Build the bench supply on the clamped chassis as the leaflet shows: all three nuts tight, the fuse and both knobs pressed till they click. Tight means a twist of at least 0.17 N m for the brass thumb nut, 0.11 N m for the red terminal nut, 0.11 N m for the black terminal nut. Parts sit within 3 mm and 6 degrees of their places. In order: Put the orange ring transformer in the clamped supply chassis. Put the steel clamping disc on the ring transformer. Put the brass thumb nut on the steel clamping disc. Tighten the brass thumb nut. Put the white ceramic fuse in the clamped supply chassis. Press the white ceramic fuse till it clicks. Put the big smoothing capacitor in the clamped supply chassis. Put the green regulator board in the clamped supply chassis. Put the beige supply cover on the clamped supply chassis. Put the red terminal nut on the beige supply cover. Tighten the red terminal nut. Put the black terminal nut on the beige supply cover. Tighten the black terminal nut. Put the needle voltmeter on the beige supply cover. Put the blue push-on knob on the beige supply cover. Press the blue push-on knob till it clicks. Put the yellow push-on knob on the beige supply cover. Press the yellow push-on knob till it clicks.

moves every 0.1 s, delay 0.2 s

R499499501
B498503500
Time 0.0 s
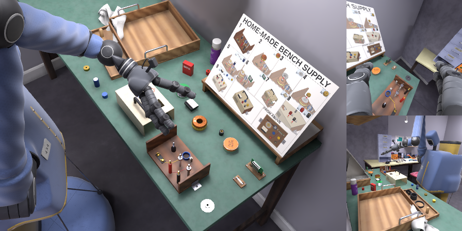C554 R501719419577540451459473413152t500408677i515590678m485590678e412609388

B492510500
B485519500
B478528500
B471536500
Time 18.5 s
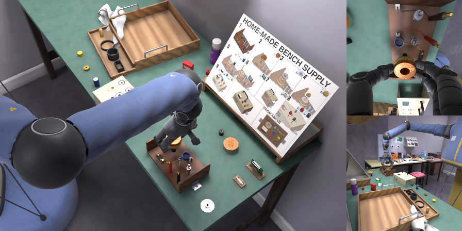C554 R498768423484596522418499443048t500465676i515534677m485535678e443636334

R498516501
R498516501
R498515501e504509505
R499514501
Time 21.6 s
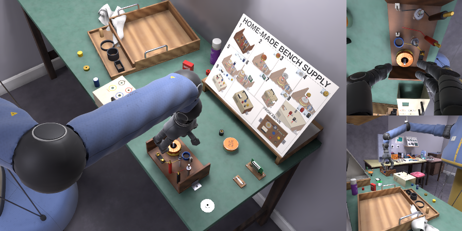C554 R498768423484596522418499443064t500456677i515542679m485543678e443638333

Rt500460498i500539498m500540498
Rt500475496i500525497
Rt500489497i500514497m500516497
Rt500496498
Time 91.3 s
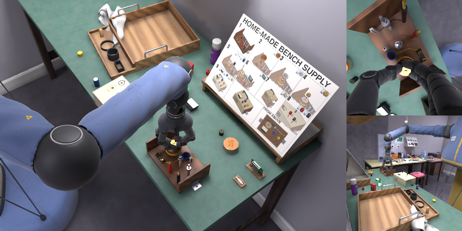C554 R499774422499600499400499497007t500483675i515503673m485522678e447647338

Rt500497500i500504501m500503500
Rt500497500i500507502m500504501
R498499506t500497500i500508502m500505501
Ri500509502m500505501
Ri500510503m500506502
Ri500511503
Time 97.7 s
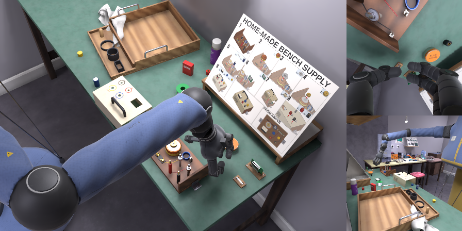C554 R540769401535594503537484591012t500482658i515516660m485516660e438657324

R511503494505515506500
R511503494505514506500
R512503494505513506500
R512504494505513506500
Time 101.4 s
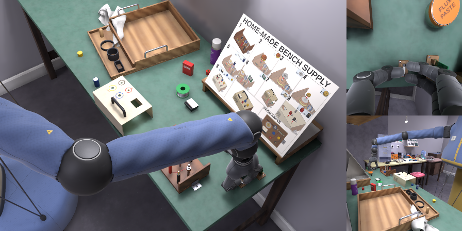C554 R554788393511599507581487558002t500488658i515513660m485512660e450669345

R498499501
hold
R498498501i500498499
hold
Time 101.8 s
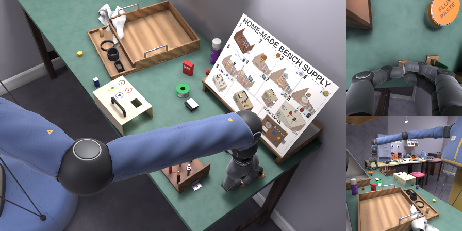C554 R554788393511599507581487558001t500488657i515511660m485511660e450669345

Rt500501500m500497499
R498497501
hold
Rt500501500m500497498
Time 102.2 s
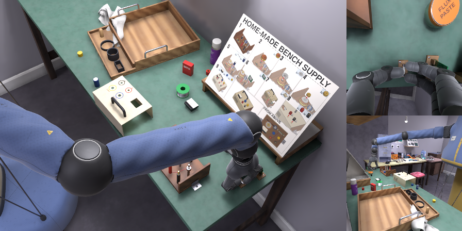C554 R554788393511599507581487558001t500488657i515511660m485511660e450669345

R499497501
hold
R498496500i500498499
Rt500502500
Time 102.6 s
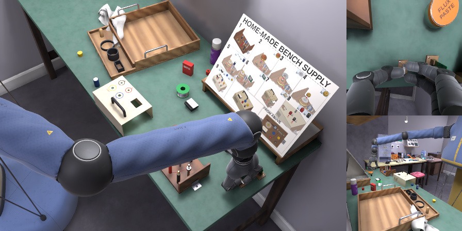C554 R554787393511599507581487558000t500488658i515511660m485511660e450669345

R499497500
R499497502t500502499
R499496502i500498500m500498500
R499496501
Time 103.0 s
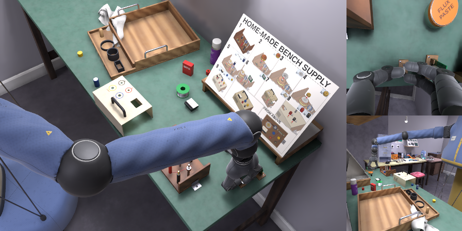C554 R554787393511599507581487558000t500488658i515510659m485510659e450668345

R499496500
Rt500503498
hold
hold
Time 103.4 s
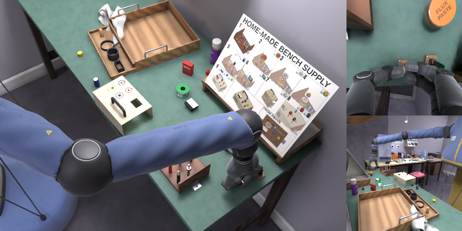C554 R554786393511599507581487558000t500488658i515510660m485509660e450668345

R498494501
R498489501
R499480501
R498473500
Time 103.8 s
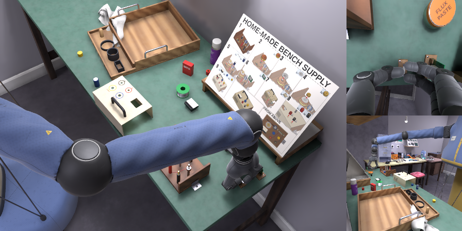C554 R554785393511599507581487558000t500488658i515510660m485509660e450667344

R497465501500500498500
R493462502500500495500
R484462504499500489500
R473467507499501484500
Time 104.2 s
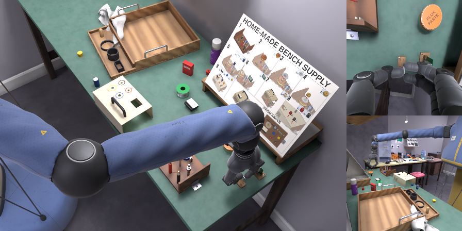C554 R554774393513599507580485558000t500488658i515510660m485509660e447662338

R462476511499501481500e464514449
R456482514499501480500e461524451
R450489516499501482500
R447492517499501484500
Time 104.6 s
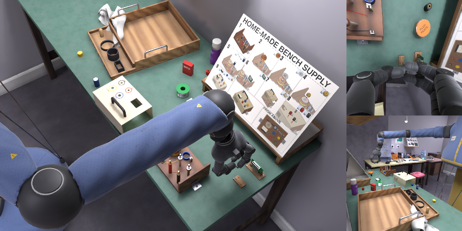C554 R542762397536593504575468557000t500488658i515510660m485509660e432664317

R445496519500500490500
R445497518501499496500
R447497517504499502500e486499485
R447497517507498506500e484498483
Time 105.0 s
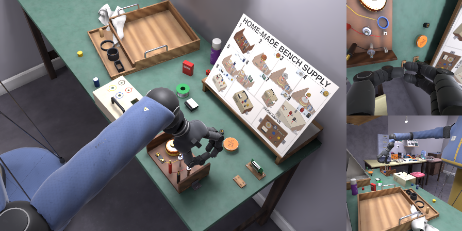C554 R521758404554584503568455557000t500488658i515510660m485509660e423667307

R448500516510497508500e479499480
R450504515512496509500
R457511513512496508500
R465518510510496505500
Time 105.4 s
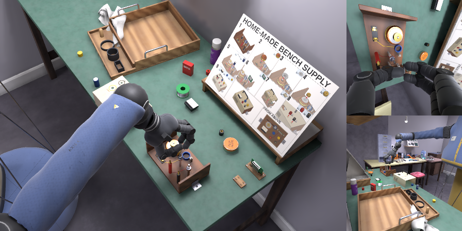C554 R502758410549586511569453555000t500488658i515510660m485509660e417666302

R476526507508497503500
R486531504507498502500
R494535502
R498537501502499501500e496512498
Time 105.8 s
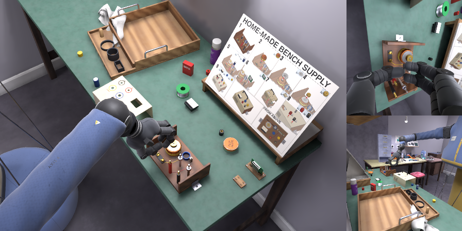C554 R487767415542587526570450551000t500488658i515510660m485509660e407671295

R499530501e499509500
R499520500
R499510500
hold
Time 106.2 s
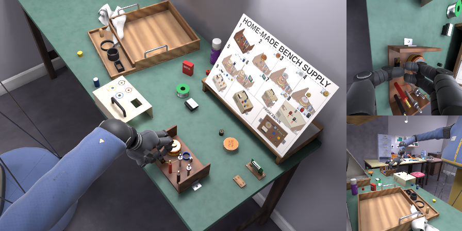C554 R486780415541587529571450550000t500488658i515510660m485509660e407675295

hold
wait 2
R498499500
R498499499t500504497m500499500
R498500500
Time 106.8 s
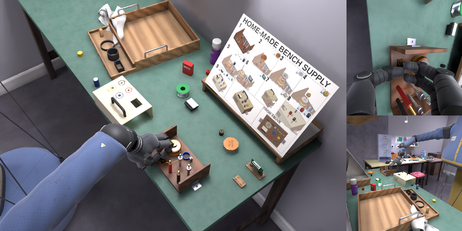C554 R486782415541587529570450550000t500488658i515510660m485509660e407675295

R499501500
R499502501
R499502501
R498501501
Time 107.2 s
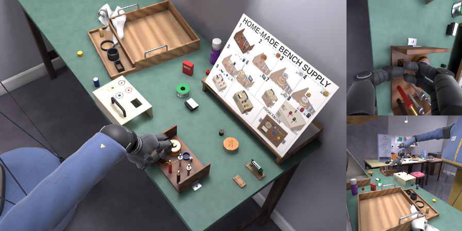C554 R486783414541587529571450550000t500488658i515510660m485510660e406676295

R498501501
R499501501
hold
R499499500
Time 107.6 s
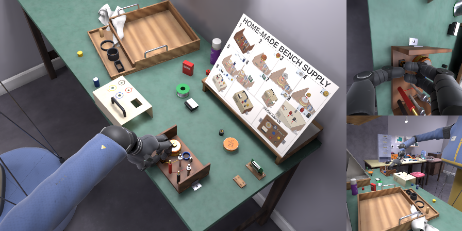C554 R486784415541587529570450550000t500488658i515510660m485510660e407676295

R499498500
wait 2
R499497501t500502499i500499499m500499500
Rt500500499i500499500m500499500
Rt500498500i500502500m500502500
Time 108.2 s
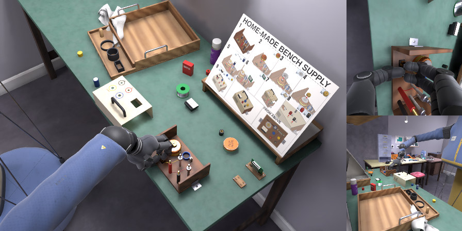C554 R486784415541587529571450550000t500488658i515510660m485510660e406676295

Rt500497500i500503500m500503500
Rt500496500i500505500m500505500
Rt500496500i500505500m500505500
hold
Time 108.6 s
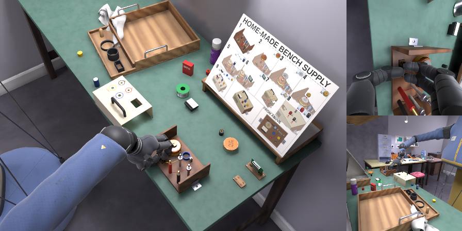C554 R486784415541587529570450550003t500486658i515512660m485512660e406676295

hold
hold
R499497500
R499496500
R499494501
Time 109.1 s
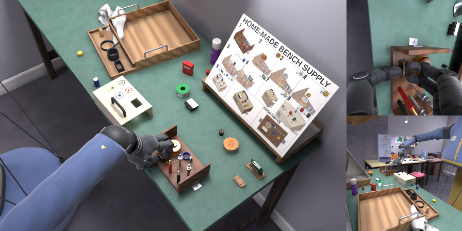C554 R486784415541587529570450550011t500483658i515516660m485516660e406676295

R499494501
R499493501t500500501
hold
R499497500
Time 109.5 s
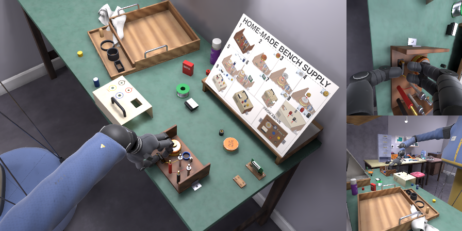C554 R486782415541586529570450550011t500483658i515516660m485516660e406675295

R499498500
hold
hold
R503496504500500499500t500505500i500495500m500495500
R506494507500501498500
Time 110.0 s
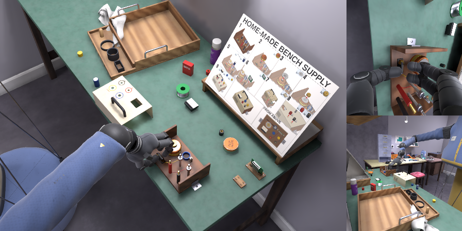C554 R486781414541587529570450550011t500483659i515516660m485516660e406675295

R505496506t500505500i500495500m500495500
R501500503500500499500t500504500i500495500m500494500
R499502501t500504500i500495500
R499503500t500501499i500499499m500498499
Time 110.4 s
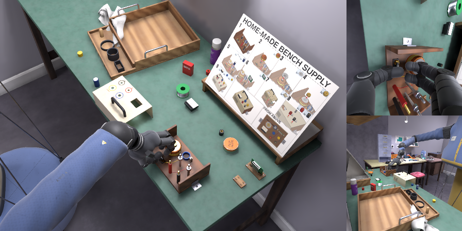C554 R488781416542586529570449550000t500489659i515510660m485510660e408676296

R499504501t500507495i500494496m500494496
R499506501t500512492i500489494m500489493
R499507501t500515490i500486492m500486492
R499507502t500511493i500489494m500489494
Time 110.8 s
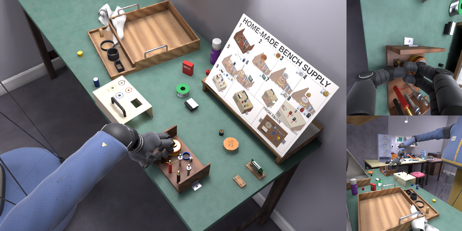C554 R488782416542586529570448550000t500494656i515506658m485506659e407676296

R500505502t500508496i500493496m500492496
Rt500503499i500496498m500496498
Rt500500501i500499500m500499500
Rt500496503i500502502m500502502
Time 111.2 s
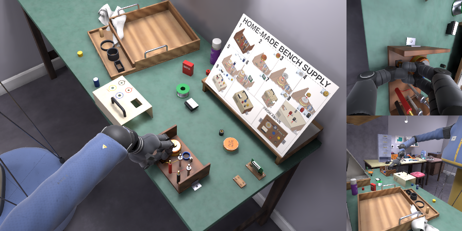C554 R488784416542586529570448550000t500495654i515505658m485505658e407677296

Rt500498502i500501501m500500501
R500497502t500505498i500495497m500495497
R500490502t500510493i500490493m500490493e500494499
R500479502t500510493i500491494m500491494
R498469501t500505496i500495497m500495497
R498467501t500501499i500498499m500498499
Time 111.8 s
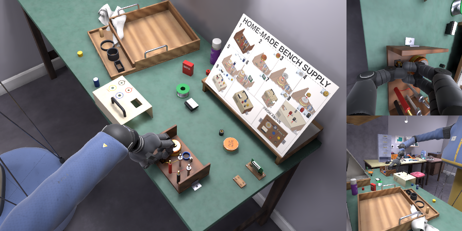C554 R488782416542586529570448550000t500496654i515504657m485504657e408675296

R498472500t500498501i500501501m500501501
R499483501t500495503i500504502m500504502
Rt500494503i500505502m500505502
hold
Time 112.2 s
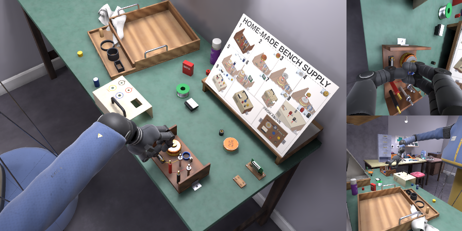C554 R488770416543585529570448550000t500494654i515505658m485505658e407671294

Rt500501500i500499500m500499500
Rt500510495i500492496m500492496
Rt500516490i500486492m500486492
Rt500509493i500488493m500492495
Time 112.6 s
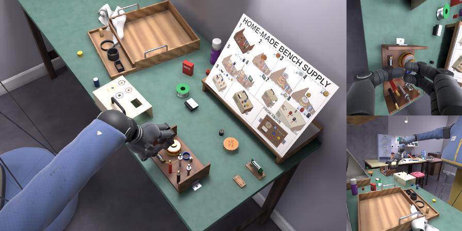C554 R488769416542586529570448550000t500491656i515508659m485508659e407671295

Rt500503502i500498501m500498501
Rt500475522i500530522m500530522
Rt500441529i500559526m500559526
Rt500424519i500572518m500571518
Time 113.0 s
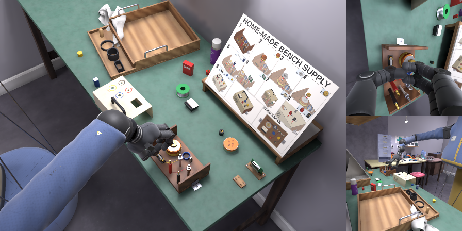C554 R488769416542586529570448550000t500494657i515505659m485505660e407671295

Rt500443502i500559501m500558501
Rt500469494i500534494m500533494
Rt500484494i500516495m500516495
hold
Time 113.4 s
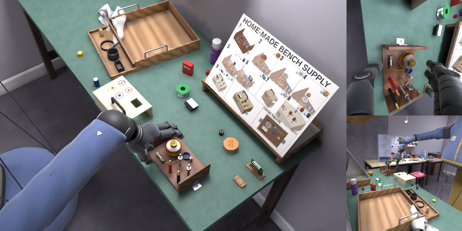C554 R488769416542586529570448550141t500418681i515582682m485581682e407671295

R499497501t500500498i500498499m500498499
R498488501499499500500t500511499i500488499m500488499
R497478503497499499500t500512499
R493473509495498498500t500511500i500490499m500491499
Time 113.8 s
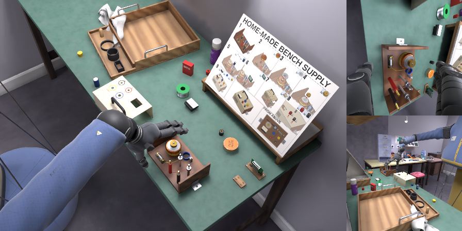C554 R488769416542586529570448550152t500410677i515588679m485588679e407671295

R487475516493496498500t500508500i500489500m500489500e517490512
R483480521492495499500t500507500i500488500m500488500
R481485524491495498500t500506500i500488500m500489500
R479490526491495498500t500506500i500488500m500489500
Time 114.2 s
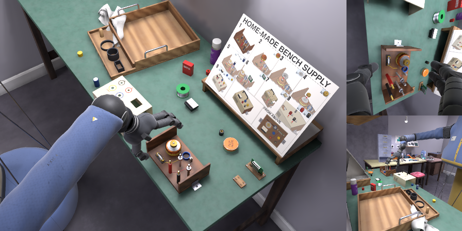C554 R484759420543587525566451556125t500425677i515573678m485572678e414667299

R478492527491494498500t500507500i500488500m500488500
R477494527492493498500t500507500i500488500m500488500
R477496527492493497500t500508500i500488500m500488500e530494531
R478497527492492497500t500509500i500488500m500488500e531485533
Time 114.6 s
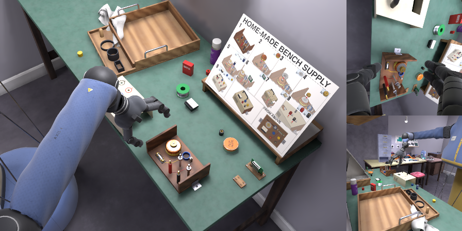C554 R476755430544588518560456567103t500433677i515558678m485558678e426667310

R477498528493491497500t500509500i500488500m500488500e530475534
R477498527494491497500t500510500i500488500m500488500e528469534
R477498526494491498500t500509500i500488500m500488500e526469537
R478497525495491498500t500511500i500488500m500488500e524473535
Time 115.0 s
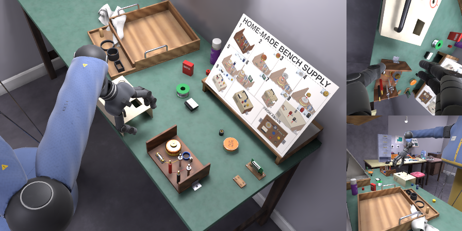C554 R468755441546587516549460578078t500443677i515543678m485544678e439657326

R477498525496490498500t500512500i500488500m500488500e519473533
R477498525496490498500t500512500i500495500m500494500e516483530
R478497526497489499500t500512500i500495500m500494500e514491527
R478498526497489500500t500512500e513484530
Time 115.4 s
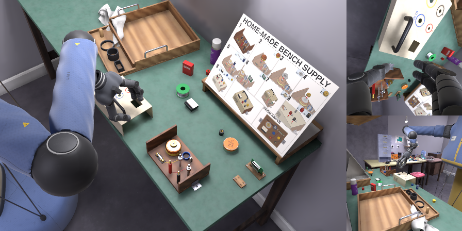C554 R460755451547587516537464585054t500455677i515531678m485531678e447648338

R478500525497489500500t500501500i500499500m500498500e512483531
R478496526497489500500t500507498i500492498m500493498e510486527
R478498526497489501500t500517495i500486496m500486496
R478498525496489502500t500526490i500480493m500480493
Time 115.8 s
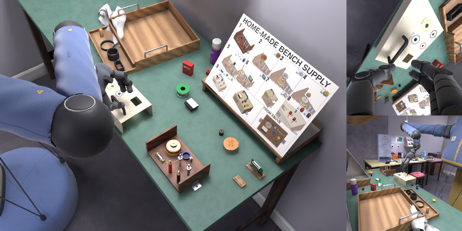C554 R452754461546587520523467592037t500467677i515527678m485526678e454641353

R478498525496489503500t500500502i500505502m500505502
R479498526496489505500
R479498526495490506500m500514504
R479497526494490506500e506491530
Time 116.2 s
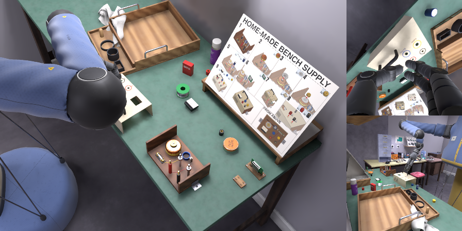C554 R443754472541589522508473596004t500485671i515512674m485512674e459638367

R479497526493490506500i500502500
R479498527493490507500
R479499526493490508500
R479501526493491509500e503494532
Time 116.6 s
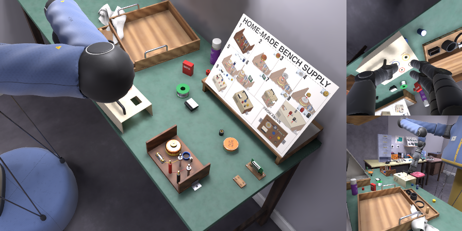C554 R433753484528594519494482598030t500473677i515525678m485526678e462634385

R480503526492492509500e501481540
R480507526492492509500e500483541
R481511525492492508500
R484516521493493508500
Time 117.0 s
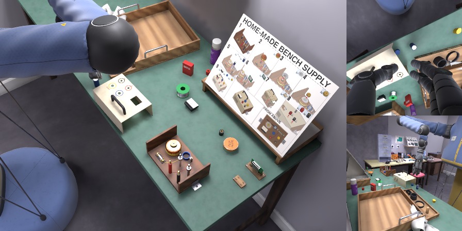C554 R425755495514598511483491598030t500473677i515525678m485526678e463628404

R487521516494494507500
R492526509495496506500
R496528505497497504500
R499523502e501518505
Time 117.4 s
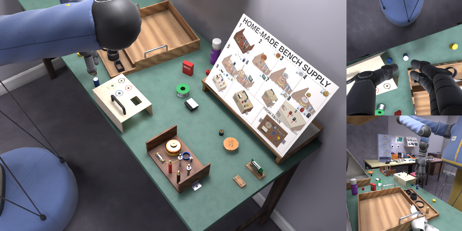C554 R419763502503600502474499597030t500473677i515525678m485526678e464635416

R499515500
R499506501
R498502500
hold
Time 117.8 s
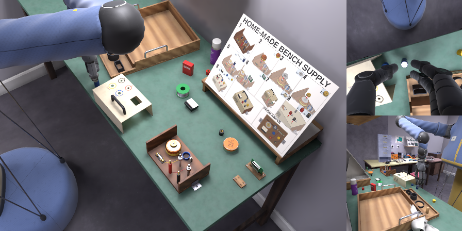C554 R418771503500600500472500596030t500473677i515525678m485526678e464640418

hold
hold
R501508500499500499500
R501517499
